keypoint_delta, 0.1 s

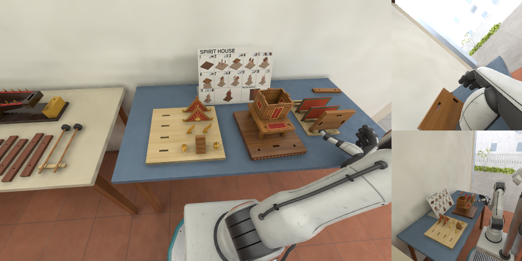R 651 538 438, -6 3 100, 100 -5 6, 136, tips 21 -26 169, 30 159 170, 6 160 171, -17 161 166, -40 158 139. Base. Head -4 51. Camera 615, 0 78 63, 100 0 0

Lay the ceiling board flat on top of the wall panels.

R504513515509486508510499494t500499500i500501499m500500500r500500500l500500500 B500500500
